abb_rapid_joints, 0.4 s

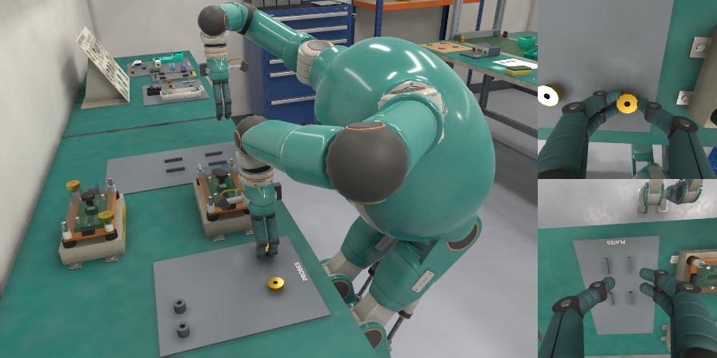R joints 117 96 -63 134 115 -95 -23, 360 -256 960, 0 -1 -100, 0 100 -1, 33, tips 0 -26 145, 12 25 146, -12 25 147. L joints 114 80 -85 138 -88 77 -7, 367 192 823, 0 0 -100, 1 -100 0, 22, tips 0 21 146, 12 -17 147, -12 -19 147. Torso joints 365. Base. Camera 520 891 1347, -21 -86 -46, -96 26 -5
T_ROB_R: MoveAbsJ [116.7,96.4,-62.7,134.2,115.0,-95.2,-22.7], vmax, fine, tool0;
T_ROB_R: g_MoveTo 33.4;
T_ROB_R: Set_thumb [0.0,-25.7,145.5];
T_ROB_R: Set_index [11.5,24.7,146.5];
T_ROB_R: Set_middle [-11.5,24.8,146.7];
T_ROB_L: MoveAbsJ [113.9,80.3,-85.3,137.9,-87.6,77.4,-7.1], vmax, fine, tool0;
T_ROB_L: g_MoveTo 21.8;
T_ROB_L: Set_thumb [0.0,21.2,145.8];
T_ROB_L: Set_index [11.5,-16.7,147.0];
T_ROB_L: Set_middle [-11.5,-18.7,146.9];
Set_torso [364.5];
Set_base [0.0,0.0,0.0];

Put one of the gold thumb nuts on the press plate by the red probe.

T_ROB_R: MoveAbsJ [116.6,96.4,-62.8,134.1,115.0,-95.2,-22.8], vmax, fine, tool0;
T_ROB_R: g_MoveTo 33.9;
T_ROB_R: Set_thumb [0.0,-25.8,145.4];
T_ROB_R: Set_index [11.5,24.8,146.4];
T_ROB_R: Set_middle [-11.5,24.0,146.7];
T_ROB_L: MoveAbsJ [119.3,80.1,-80.6,136.2,-78.9,82.2,-7.7], vmax, fine, tool0;
T_ROB_L: g_MoveTo 6.0;
T_ROB_L: Set_thumb [0.0,12.3,142.8];
T_ROB_L: Set_index [11.5,-11.4,144.6];
T_ROB_L: Set_middle [-11.5,-11.5,144.9];
